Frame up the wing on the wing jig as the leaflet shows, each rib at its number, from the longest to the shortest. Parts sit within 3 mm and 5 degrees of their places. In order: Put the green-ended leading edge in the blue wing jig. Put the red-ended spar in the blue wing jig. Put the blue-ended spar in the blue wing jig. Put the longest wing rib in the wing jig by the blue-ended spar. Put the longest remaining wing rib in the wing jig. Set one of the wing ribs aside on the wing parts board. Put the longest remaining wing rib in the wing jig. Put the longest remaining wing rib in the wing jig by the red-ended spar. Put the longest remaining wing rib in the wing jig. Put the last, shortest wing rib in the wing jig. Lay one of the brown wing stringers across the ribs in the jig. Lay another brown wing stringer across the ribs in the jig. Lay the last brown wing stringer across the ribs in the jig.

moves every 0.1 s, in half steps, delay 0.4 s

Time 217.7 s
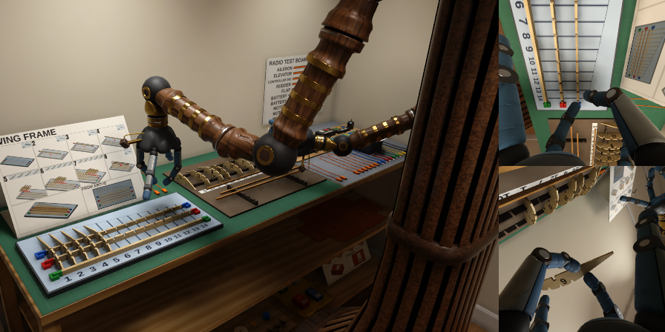C524 R523635640401497513501402481017t500482663i632500669m500518663r378500675e683585627 L437643554500600500400500505016t500517679i646500657m500482679r355500659e520594494

R502498500508500498500e499504488 L577470588
R502498500508500500500e497506488 L581468591
R502500500506500501500e497504495 L584468592
R502500498504500499500 L584468592
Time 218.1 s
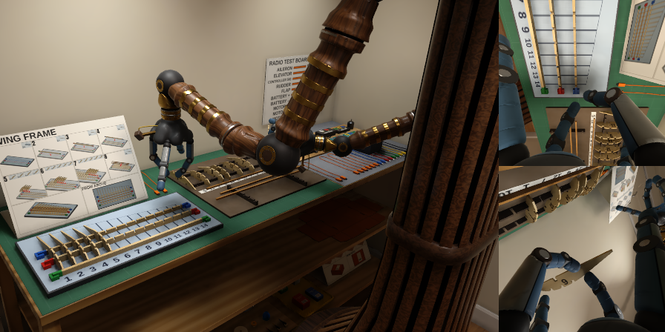C524 R523635640401497513500403477017t500482663i632500669m501518663r378500675e684587624 L448639566500600500400500505016t500517679i646500657m500482679r355500659e522595499

R502498498504500499500 L582468593
L583468590502502498500e463482539
L583468590e451474537
L581468591e452470550
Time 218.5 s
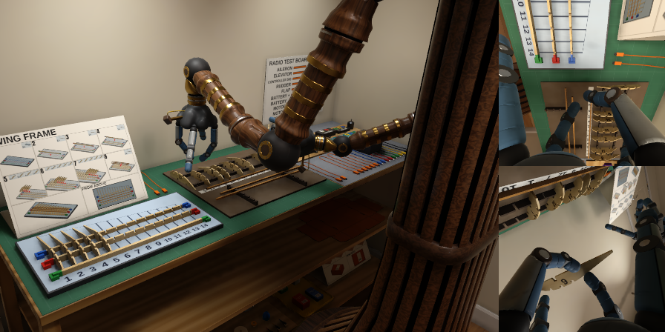C524 R523635640401496512500404472017t500482663i632500669m501518663r378500675e684588622 L465632586500600499400500505016t500517679i646500657m500482679r355500659e521594506

L582468593e462468562
L584468592e473468572
L584466592
Rm499494496 L582468593
